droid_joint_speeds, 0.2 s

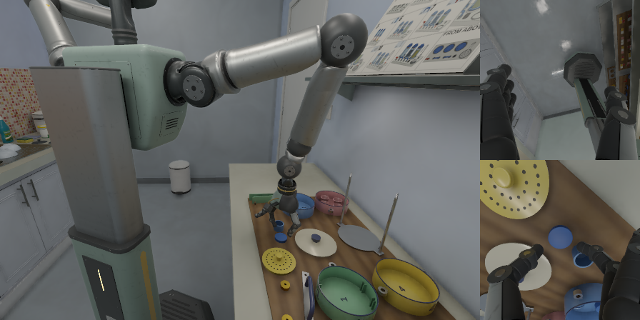R joints 12 111 -80 130 -21 -17 37, 153 -482 879, 1 1 -100, 45 89 2, 48, tips 0 -33 145, 23 100 132, 0 32 147, -23 103 129. L joints -8 140 22 113 -73 48 -136, 429 361 1303, 0 0 -100, 0 -100 0, 126, tips 0 76 145, 23 -74 147, 0 -74 147, -23 -74 147. Torso joints 838. Base. Camera -500 -547 1367, 88 31 -35, 34 -94 2

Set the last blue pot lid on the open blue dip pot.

[-0.03, -0.23, -0.02, -0.16, 0.02, -0.08, -0.03, 0.58, 0.000, -0.012, 0.000, 0.000, 0.000, 0.000, 0.000, 0.013, 0.000, 0.000, 0.000, 0.000, -0.01, 0.00, 0.00, -0.01, 0.00, 0.00, 0.00, 0.00, 0.000, 0.000, 0.000, 0.000, 0.000, 0.000, 0.000, 0.000, 0.000, 0.000, 0.000, 0.000, 0.000, 0.000, 0.000, 0.00]
